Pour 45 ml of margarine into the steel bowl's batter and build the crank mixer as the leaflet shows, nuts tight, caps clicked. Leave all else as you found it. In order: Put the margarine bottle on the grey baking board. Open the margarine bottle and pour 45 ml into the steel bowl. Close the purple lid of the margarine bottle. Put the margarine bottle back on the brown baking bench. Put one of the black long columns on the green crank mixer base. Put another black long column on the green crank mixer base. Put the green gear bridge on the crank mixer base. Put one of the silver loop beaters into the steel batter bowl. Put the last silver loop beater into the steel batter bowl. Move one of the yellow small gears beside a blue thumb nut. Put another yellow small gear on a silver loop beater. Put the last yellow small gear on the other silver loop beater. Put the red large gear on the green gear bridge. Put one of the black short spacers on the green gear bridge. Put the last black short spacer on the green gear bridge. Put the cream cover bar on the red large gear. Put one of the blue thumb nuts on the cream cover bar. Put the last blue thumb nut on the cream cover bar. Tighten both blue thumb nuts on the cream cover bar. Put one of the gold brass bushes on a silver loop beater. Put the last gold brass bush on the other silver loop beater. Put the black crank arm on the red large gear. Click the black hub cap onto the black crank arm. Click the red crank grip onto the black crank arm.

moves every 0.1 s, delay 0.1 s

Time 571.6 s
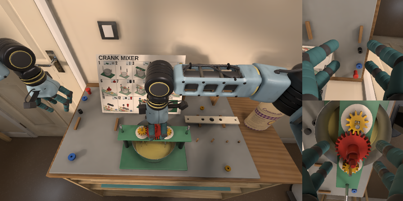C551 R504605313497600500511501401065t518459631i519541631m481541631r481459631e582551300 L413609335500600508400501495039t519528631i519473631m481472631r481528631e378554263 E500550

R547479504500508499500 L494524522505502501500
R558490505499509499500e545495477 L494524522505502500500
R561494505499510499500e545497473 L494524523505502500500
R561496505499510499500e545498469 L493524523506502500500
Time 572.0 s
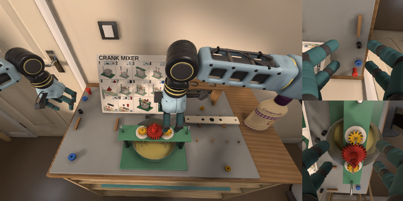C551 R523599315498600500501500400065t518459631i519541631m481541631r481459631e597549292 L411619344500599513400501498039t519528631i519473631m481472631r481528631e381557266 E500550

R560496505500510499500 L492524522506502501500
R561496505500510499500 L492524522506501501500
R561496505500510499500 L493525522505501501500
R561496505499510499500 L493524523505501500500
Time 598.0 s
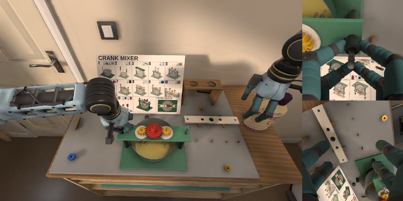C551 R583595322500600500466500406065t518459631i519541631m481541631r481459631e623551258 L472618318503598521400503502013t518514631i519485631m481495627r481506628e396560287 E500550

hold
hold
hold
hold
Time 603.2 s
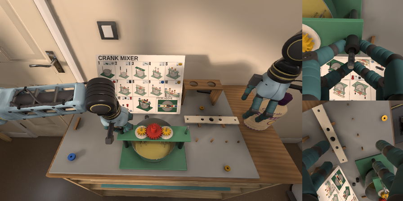C551 R583595322500600500466500406065t518459631i519541631m481541631r481459631e623551258 L472618318503598521400503502013t518514631i519485631m481495627r481506628e396560287 E500550

hold
hold
hold
hold
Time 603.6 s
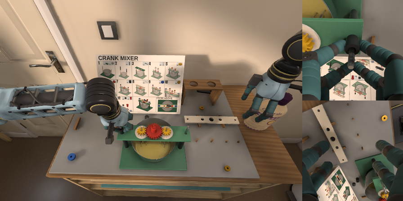C551 R583595322500600500466500406065t518459631i519541631m481541631r481459631e623551258 L472618318503598521400503502013t518514631i519485631m481495627r481506628e396560287 E500550

hold
hold
hold
hold
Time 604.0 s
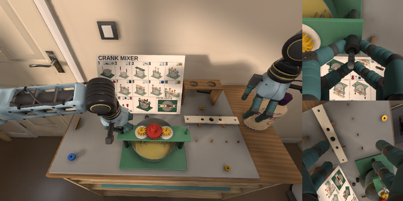C551 R583595322500600500466500406065t518459631i519541631m481541631r481459631e623551258 L472618318503598521400503502013t518514631i519485631m481495627r481506628e396560287 E500550

hold
hold
hold
hold
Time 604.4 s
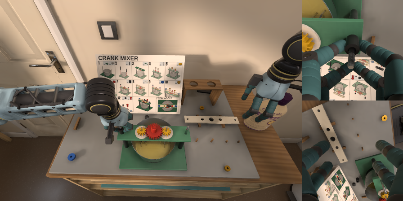C551 R583595322500600500466500406065t518459631i519541631m481541631r481459631e623551258 L472618318503598521400503502013t518514631i519485631m481495627r481506628e396560287 E500550

hold
hold
hold
hold
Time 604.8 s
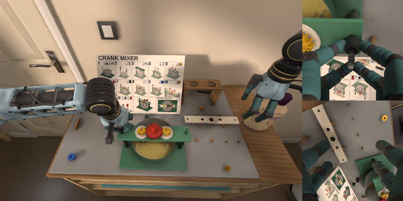C551 R583595322500600500466500406065t518459631i519541631m481541631r481459631e623551258 L472618318503598521400503502013t518514631i519485631m481495627r481506628e396560287 E500550

hold
hold
Lt500491497i499517493m500507497r500493497
Lt500497499i500506498m500503499r500498499
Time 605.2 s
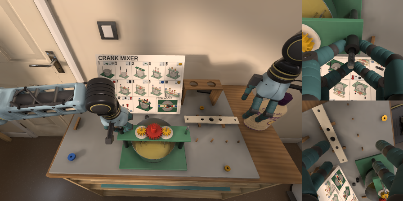C551 R583595322500600500466500406065t518459631i519541631m481541631r481459631e623551258 L472618318503598521400503502013t518514631i519485631m481495627r481506628e396560287 E500550

Lt500501500i500499500m500499500r500501500
Lt500503500i500497500m500497500r500503500
Lt500505500i500495500m500495500r500505500
Lt500514500i500486500m500483502r500516502
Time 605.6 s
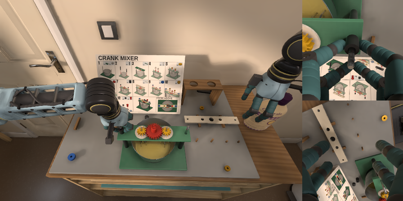C551 R583595322500600500466500406065t518459631i519541631m481541631r481459631e623551258 L472618318503598521400503502018t518516631i519482631m481493628r481509628e396560287 E500550

Lt500511500i500489500m500482503r500516503
Li500494500m500485502r500514502
Lm500491501
hold
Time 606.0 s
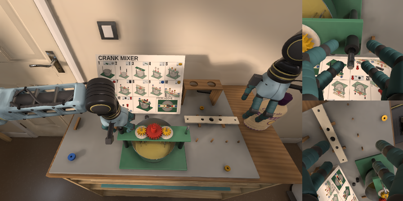C551 R583595322500600500466500406065t518459631i519541631m481541631r481459631e623551258 L472618318503598521400503502040t518528631i519472631m481475630r481525631e396561287 E500550

hold
Lr500502501
Lm500499501
Lr500501500
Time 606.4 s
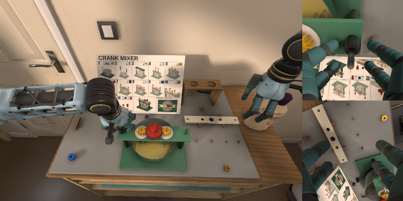C551 R583595322500600500466500406065t518459631i519541631m481541631r481459631e623551258 L472618318503598521400503502040t518528631i519472631m481472631r481528631e396560287 E500550

L500497499
L500484499
L500470499500499500500
L502461501500494500500
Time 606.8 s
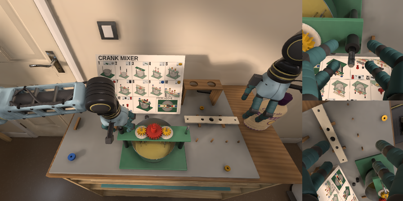C551 R583595322500600500466500406065t518459631i519541631m481541631r481459631e623551258 L472615318504598521400503502040t518528631i519472631m481472631r481528631e396559287 E500550

L506461505499488501500
L509470508499483501500
L512480510499480500500
L512487510499478500500
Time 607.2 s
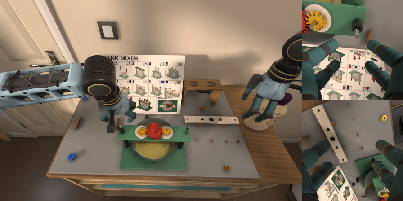C551 R583595322500600500466500406065t518459631i519541631m481541631r481459631e624551258 L475602321499598520401502484040t518528631i519472631m481472631r481528631e401554292 E500550

L511491509499477499500e520493513
L510495508499477499500
L509497507499477499500
L508498507499478499500
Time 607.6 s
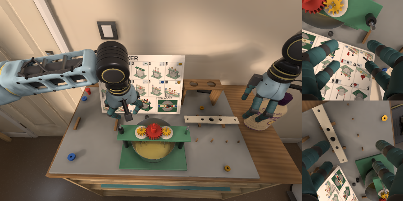C551 R583595322500600500466500406065t518459631i519541631m481541631r481459631e623551257 L478599323495598518409502459040t518528631i519472631m481472631r481528631e408552295 E500550

L508499508499478499500
L508500508500477499500
L509500507500477499500
L509500507499477499500
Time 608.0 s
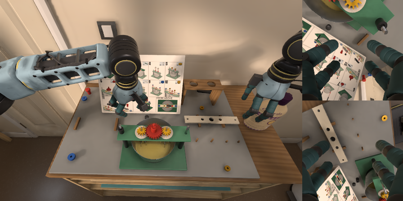C551 R583595322500600500466500406065t518459631i519541631m481541631r481459631e623551257 L482599327490599514426502432040t518528631i519472631m481472631r481528631e414553298 E500550

L508499507499478499500
L508499507499478499500
L507500507500479499500
L505500504500485499500
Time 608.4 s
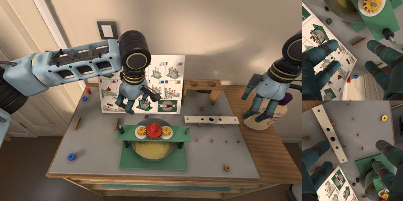C551 R583595322500600500466500406065t518459631i519541631m481541631r481459631e623551257 L485599329488599510445502417040t518528631i519472631m481472631r481528631e420553300 E500550

hold
hold
hold
hold
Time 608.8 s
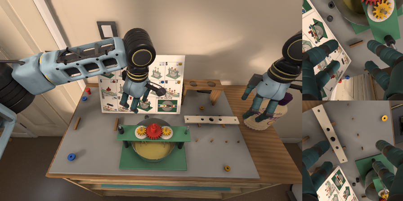C551 R583595322500600500466500406065t518459631i519541631m481541631r481459631e623551257 L486599330488599508453502412040t518528631i519472631m481472631r481528631e420553301 E500550

hold
hold
hold
hold
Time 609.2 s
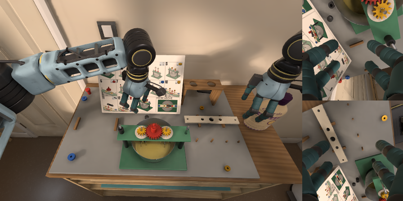C551 R583595322500600500466500406065t518459631i519541631m481541631r481459631e623551257 L486599330488599509453502412040t518528631i519472631m481472631r481528631e421553301 E500550

hold
L502499502500492500500
L505499505499484499500
L508500507499479499500e514497504
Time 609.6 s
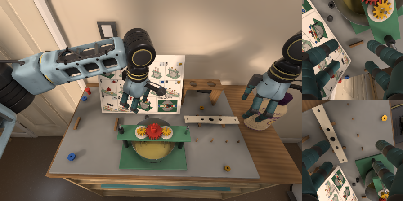C551 R583595322500600500466500406065t518459631i519541631m481541631r481459631e623551257 L487599331488599507461502408040t518528631i519472631m481472631r481528631e422553301 E500550

L508500508499478499500
L508500508500477499500
L508499507500477498500
L508499507501477498500
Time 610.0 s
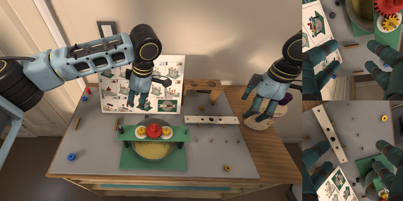C551 R583595322500600500466500406065t518459631i519541631m481541631r481459631e623551257 L490599334488599502488501401040t518528631i519472631m481472631r481528631e427553302 E500550

L507499507501478498500
L508500507501478499500
L508500507500478499500
L508500507500477498500
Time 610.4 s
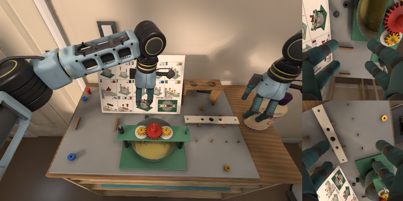C551 R583595322500600500466500406065t518459631i519541631m481541631r481459631e623551257 L493599337489599500513501401040t518528631i519472631m481472631r481528631e432553303 E500550

L508499507501477498500
L507499507501477498500
L507500507501478499500
L508502507501478498500
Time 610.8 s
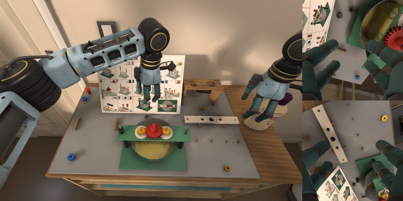C551 R583595322500600500466500406065t518459631i519541631m481541631r481459631e623551257 L496599340491600497541501409040t518528631i519472631m481472631r481528631e436554303 E500550

L508505508501478498500
L509515508501477498500
L509526508500477499500e513509499
L509541508501479499500
